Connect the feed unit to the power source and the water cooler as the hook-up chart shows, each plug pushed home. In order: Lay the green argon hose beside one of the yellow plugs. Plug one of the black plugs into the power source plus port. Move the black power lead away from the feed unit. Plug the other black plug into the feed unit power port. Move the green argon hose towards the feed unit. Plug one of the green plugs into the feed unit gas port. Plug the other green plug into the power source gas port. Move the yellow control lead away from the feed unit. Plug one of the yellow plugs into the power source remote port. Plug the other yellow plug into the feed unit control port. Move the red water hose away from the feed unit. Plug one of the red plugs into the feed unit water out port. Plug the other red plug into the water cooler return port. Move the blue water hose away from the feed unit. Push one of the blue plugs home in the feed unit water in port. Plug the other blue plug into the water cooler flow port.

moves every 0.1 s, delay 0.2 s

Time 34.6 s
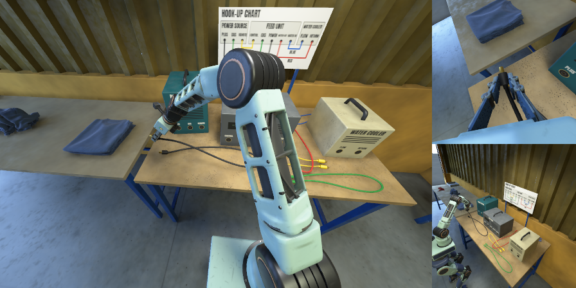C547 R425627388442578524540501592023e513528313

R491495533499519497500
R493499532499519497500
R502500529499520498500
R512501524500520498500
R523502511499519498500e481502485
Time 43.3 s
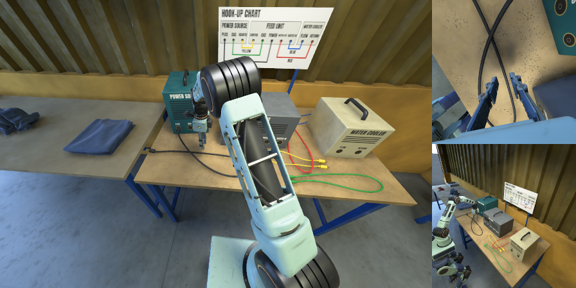C547 R484645388499600500519500598033e506532314

hold
R499512501500497500500
R499524502500495500500
R499530501
R500527500
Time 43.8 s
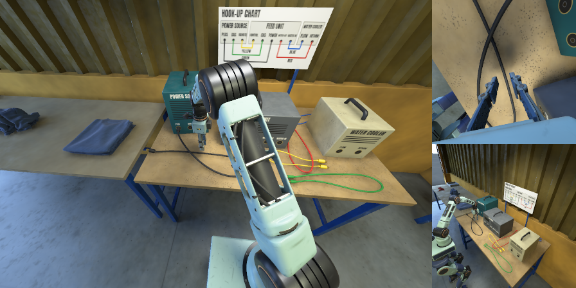C547 R484647388500600500517500599033e505534315

R500520500
R500515500
R500508500
hold
hold
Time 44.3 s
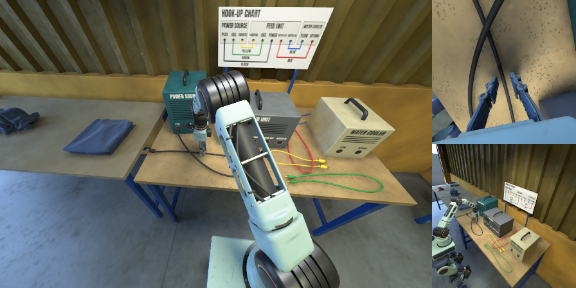C547 R484660388500600500514500599033e504540320

R500501500500500500467
hold
hold
hold
hold
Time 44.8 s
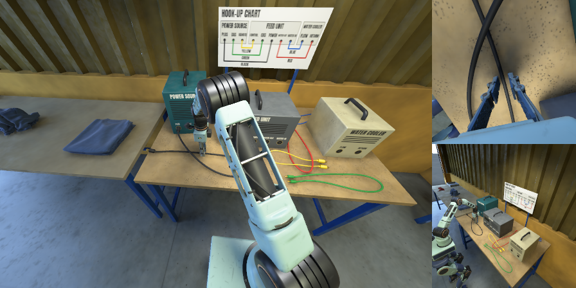C547 R484661388500600500514500599019e504540320

hold
hold
hold
R504490499
R509480498
R522479496500502500500
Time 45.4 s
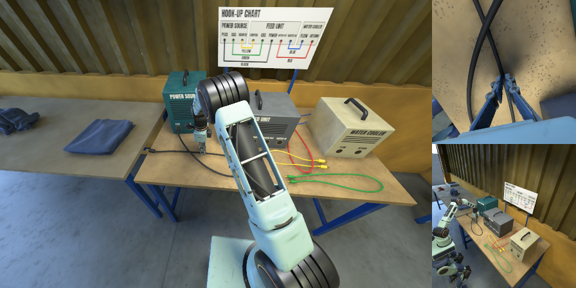C547 R484660388500600500514500599009e504539319

R533485493499504500500
R540491491499505500500
R542494490500506499500e515485492
R543496489500506499500e514486492
R542497487499506499500e516488493
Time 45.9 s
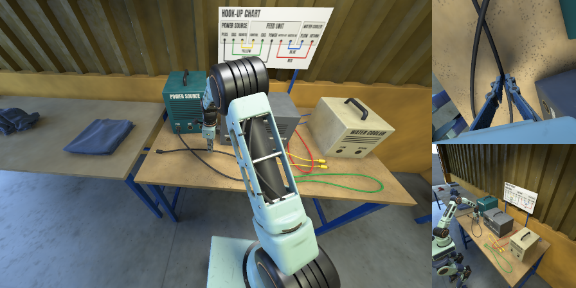C547 R497652385499600500519500598009e511531315

R542499485499507499500e517489493
R542499485499508499500e516489492
R542499483499507500500e516489492
R542500483500507500500
R540500482500507499500
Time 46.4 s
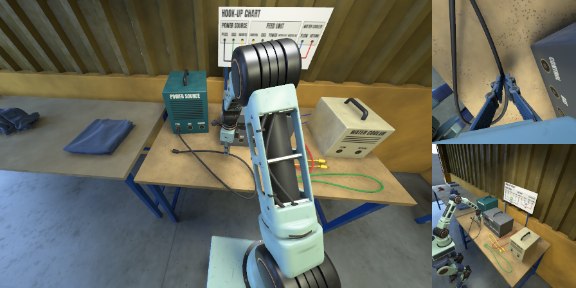C547 R520651377500600500532500595009e520524311

R540500481499507499500
R539499479499506499500
R539500478500506500500
R537501475500506500500
R535504474499505499500
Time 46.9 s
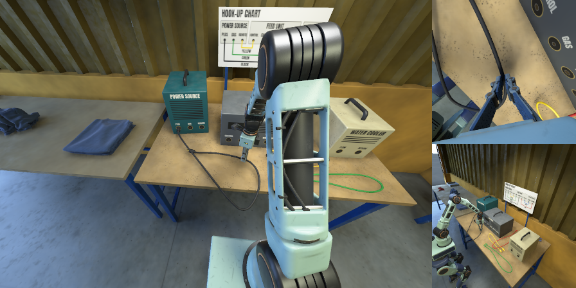C547 R541651367500600500545500589009e529519306

R532510475499505499500
R529515478499504499500
R524518482
R517517487e508505507
R509510493500500499500e504503505
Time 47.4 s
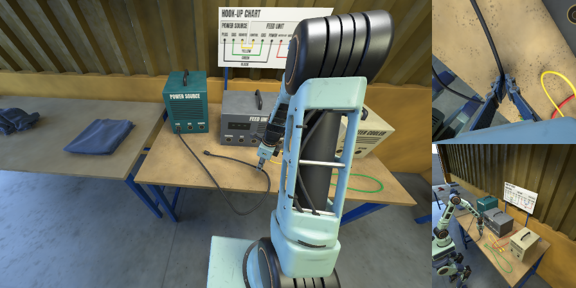C547 R559655353500600500554500584009e538517303

R503503497e500501501
R500500500500499500500e499500500
R500500500e499500500
hold
hold
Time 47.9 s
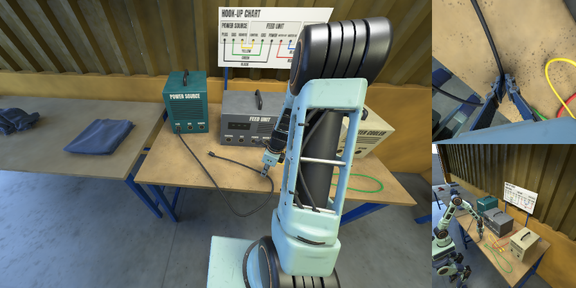C547 R564660350501600500555500583009e541518305

R500500500500500500540
R500500500500500501540
R500500500500499500540
R500500500500499500534
R500500500
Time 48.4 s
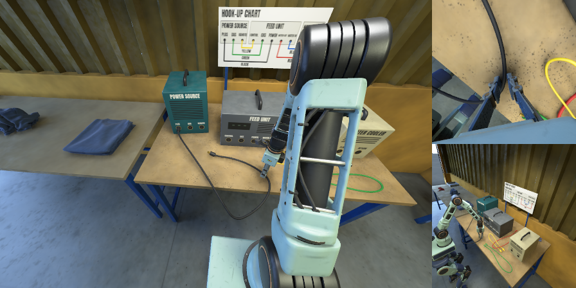C547 R564660350500600500556500583023e541518305

hold
R500499500
R500491500
R501482500
R501472500
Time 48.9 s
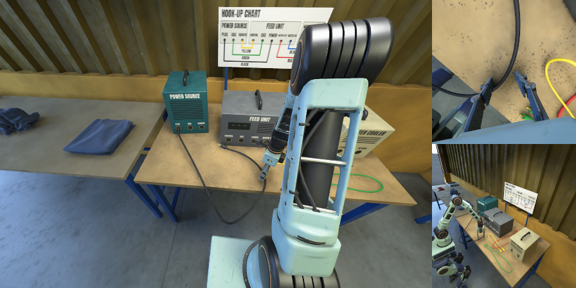C547 R564660350500600500555500583057e541518305

R500467500
R500478500
hold
hold
R500500500
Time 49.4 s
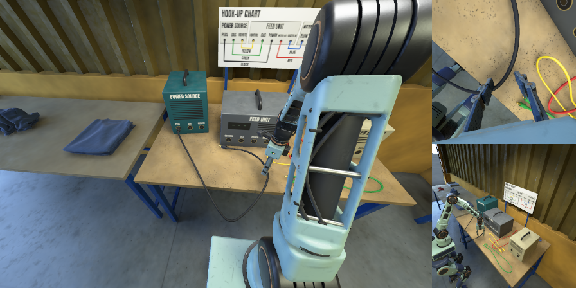C547 R564647350500600500555500583057e539512296

R500500499500501500479
R496503496500507500500
R493506494500513499500
R494505496500510499500
R498502498500504500500
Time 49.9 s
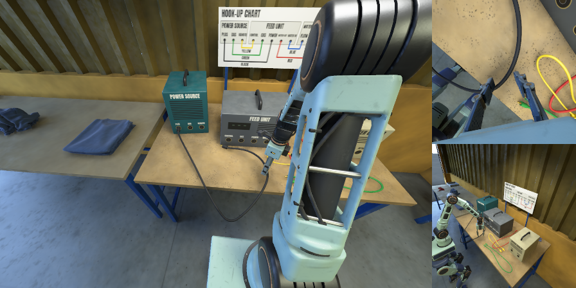C547 R563648349499600500559501581049e539512296

R500500500500501500497
R500500500500500500490
R500500500500500500490
R501500500500500500490
R501499500500499500490
